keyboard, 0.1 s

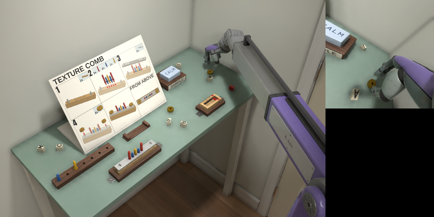R 220 983 1359, -1 100 0, -46 0 89, 36, tips 15 22 122, 24 73 124, 6 73 123, -8 31 79, -18 33 70. Base. Camera 1030, 0 68 74, 100 0 0

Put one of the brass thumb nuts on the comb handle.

> f4 x1
